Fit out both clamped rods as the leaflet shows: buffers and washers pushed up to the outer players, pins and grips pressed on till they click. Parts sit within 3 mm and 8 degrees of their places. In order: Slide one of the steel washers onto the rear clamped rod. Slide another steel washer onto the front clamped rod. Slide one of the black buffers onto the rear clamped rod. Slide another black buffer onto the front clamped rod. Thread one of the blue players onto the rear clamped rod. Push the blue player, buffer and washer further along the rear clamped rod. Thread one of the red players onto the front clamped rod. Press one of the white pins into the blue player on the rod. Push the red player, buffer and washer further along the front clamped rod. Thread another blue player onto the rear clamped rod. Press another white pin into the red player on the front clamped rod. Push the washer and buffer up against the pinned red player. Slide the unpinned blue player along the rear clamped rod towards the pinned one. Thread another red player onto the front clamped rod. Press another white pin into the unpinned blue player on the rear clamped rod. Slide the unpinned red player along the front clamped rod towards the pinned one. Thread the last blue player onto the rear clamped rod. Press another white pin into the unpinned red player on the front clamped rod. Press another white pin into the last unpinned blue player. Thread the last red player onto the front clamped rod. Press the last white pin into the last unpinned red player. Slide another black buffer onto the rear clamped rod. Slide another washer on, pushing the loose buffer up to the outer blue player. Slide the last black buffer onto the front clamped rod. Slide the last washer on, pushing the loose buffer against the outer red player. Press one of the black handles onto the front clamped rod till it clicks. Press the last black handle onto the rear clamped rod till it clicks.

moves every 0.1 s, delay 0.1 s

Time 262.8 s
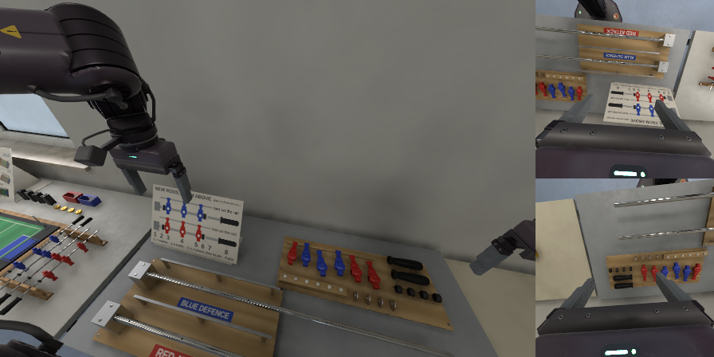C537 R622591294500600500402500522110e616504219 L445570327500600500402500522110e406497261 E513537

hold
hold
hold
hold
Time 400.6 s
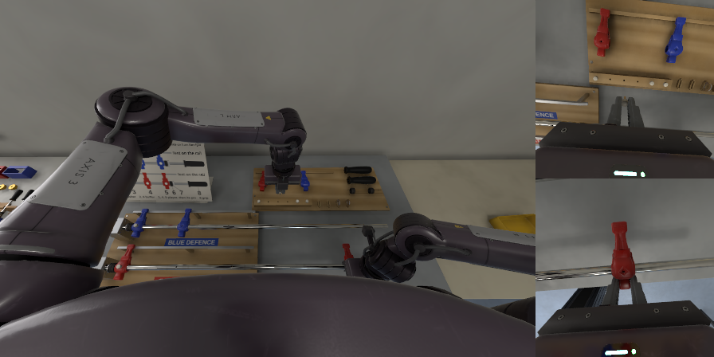C556 R563659269500600498600500501019e628560267 L510643333500600501600500501010e440549312 E500556

R445500499e448527576 L450499482
R447500499e439521567 L452500482
R446500499501500500500e431517558 L452501483
R445500499e424507550 L450502482
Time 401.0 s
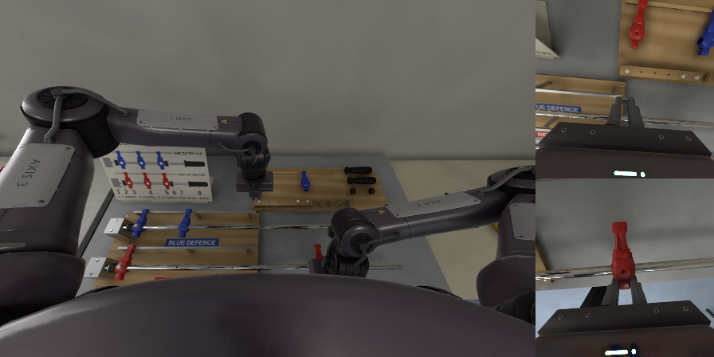C556 R540659268500600498600500501019e602570296 L489643325500600501600500501010e420548307 E500556

R444500499501500500500e418493543 L449503482
R444500499501500500500e418482533 L449502483
R444500498502500501500e423482520 L450502483
R445500498e430483509 L451502482
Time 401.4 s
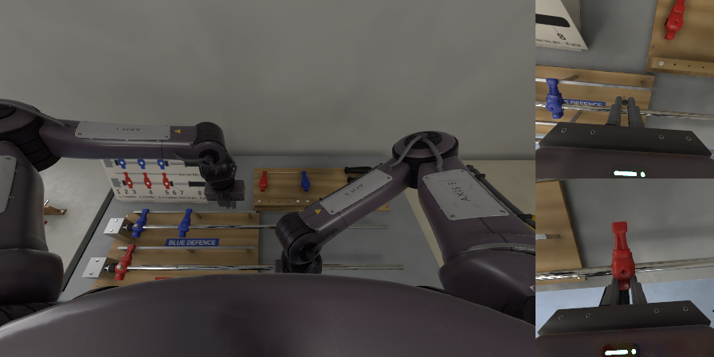C556 R516659268500600500600500501019e566565311 L467644318500600500600500501010e400547295 E500556

R448500498e443490501 L451502482
R452499499 L452502482
R460499499499500500500 L453502484
R469499499499500500500 L455502484
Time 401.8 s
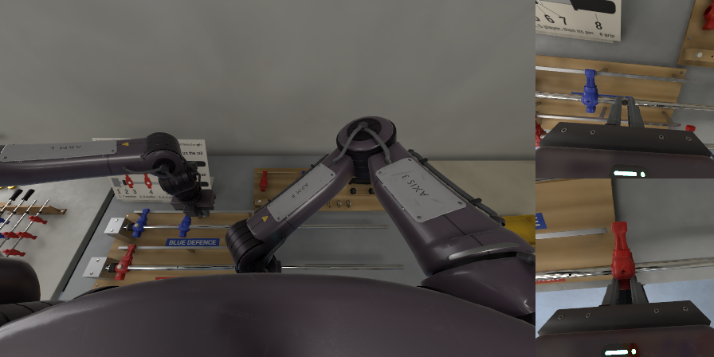C556 R494659268500600500600500501019e546563310 L445646311500600500600500501010e385547276 E500556

R475499499498500501500 L464501487
R479499499 L475500490
R488499498 L488500495
hold
